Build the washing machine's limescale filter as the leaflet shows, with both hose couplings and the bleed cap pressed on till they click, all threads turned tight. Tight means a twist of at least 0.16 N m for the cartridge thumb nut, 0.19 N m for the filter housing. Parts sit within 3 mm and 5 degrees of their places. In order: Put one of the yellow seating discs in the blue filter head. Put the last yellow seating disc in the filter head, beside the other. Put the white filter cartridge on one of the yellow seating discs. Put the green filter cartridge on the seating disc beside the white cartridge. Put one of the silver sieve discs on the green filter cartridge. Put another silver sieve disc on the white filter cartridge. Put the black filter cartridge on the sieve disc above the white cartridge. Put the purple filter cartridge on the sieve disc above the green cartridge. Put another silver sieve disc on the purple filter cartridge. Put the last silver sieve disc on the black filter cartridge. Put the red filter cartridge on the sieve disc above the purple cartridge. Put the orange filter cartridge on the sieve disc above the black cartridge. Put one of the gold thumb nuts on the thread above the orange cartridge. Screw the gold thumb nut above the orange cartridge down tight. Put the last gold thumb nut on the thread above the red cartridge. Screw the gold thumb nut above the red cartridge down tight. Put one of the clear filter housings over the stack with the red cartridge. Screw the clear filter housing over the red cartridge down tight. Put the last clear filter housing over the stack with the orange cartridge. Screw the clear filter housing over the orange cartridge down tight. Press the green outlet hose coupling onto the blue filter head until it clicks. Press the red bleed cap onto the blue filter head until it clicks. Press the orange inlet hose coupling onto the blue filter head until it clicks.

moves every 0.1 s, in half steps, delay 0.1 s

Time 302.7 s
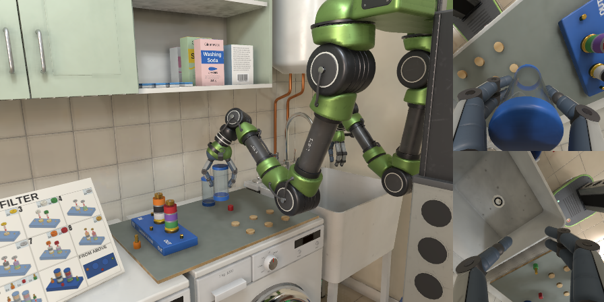C512 R620589604500600500514500401052t500465645i512534647m488534646e655589529 L491589538501600500400501498049t500533645i512467647m488466646e549582482

L366452427500478502500
L366454427500478502500
L369464429500480502500
L377478433500480502500
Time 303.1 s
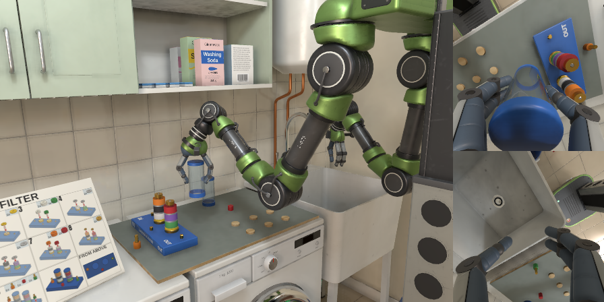C512 R620589604500600500514500401052t500465645i512534647m488534646e655589529 L470582527501600500401501487049t500533645i512467647m488466646e537578484

L401494444500484502500
L428506459500488502500
L460508476
hold
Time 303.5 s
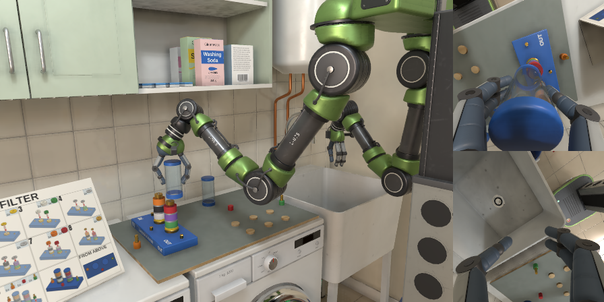C512 R620589604501600500514500401052t500465645i512534647m488534646e655589529 L455581519501600500402501479049t500533645i512467647m488466646e530574483

hold
hold
hold
hold
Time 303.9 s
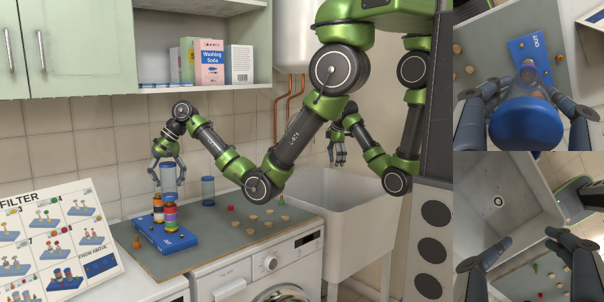C512 R620589604501600500514500401052t500465645i512534647m488534646e655589529 L453582519500600500403500478049t500533645i512467647m488466646e529574482

hold
L502498498
hold
L504498501
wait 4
L502500498
L502506498
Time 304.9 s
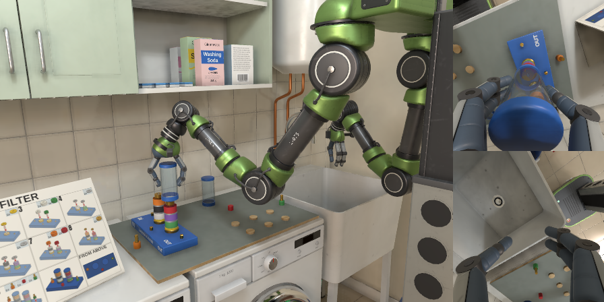C512 R620589604501600500514500401052t500465645i512534647m488534646e655589529 L453582519500600500403500478049t500533645i512467647m488466646e530574482

L505516497
L504526499
L502540498
L502554498
